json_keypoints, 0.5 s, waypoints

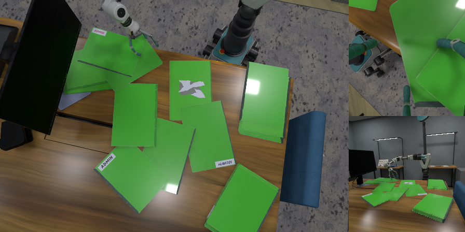R 503 -417 32, -9 46 -88, 23 -85 -47, 126, tips 0 -69 199, 60 34 199, -60 35 200. Base. Camera 1105 110 1418, -22 -12 -97, -51 86 1
{"arm": {"points": [514.0, -472.5, 137.8, 486.7, -354.8, 66.3, 520.2, -479.0, -2.3], "thumb": [0.0, -69.3, 199.5], "index": [60.3, 34.4, 199.5], "middle": [-60.0, 34.5, 199.8]}, "base": [0.0, 0.0, 0.000]}

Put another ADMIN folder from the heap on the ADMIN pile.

{"arm": {"points": [515.0, -486.9, 137.1, 485.0, -369.3, 65.9, 521.1, -493.7, -3.3], "thumb": [0.0, -69.3, 199.4], "index": [60.5, 38.2, 199.5], "middle": [-60.3, 34.7, 199.0]}}
